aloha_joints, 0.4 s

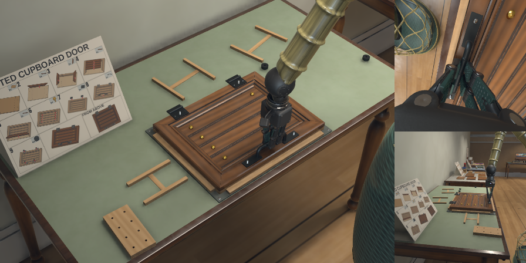R joints 138 -3 26 123 -41 -24 149, 566 -5 78, -1 0 -100, 100 1 -1, 12. Torso joints 609. Base. Camera -282 962 1361, 56 -44 -70, -61 -79 1
[2.417, -0.044, 0.460, 2.139, -0.710, -0.420, 2.607, 0.11, 0.609, 0.000, 0.000, 0.000]

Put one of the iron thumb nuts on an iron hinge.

[2.425, -0.051, 0.459, 2.142, -0.709, -0.418, 2.610, 0.28, 0.609, 0.000, 0.000, 0.000]
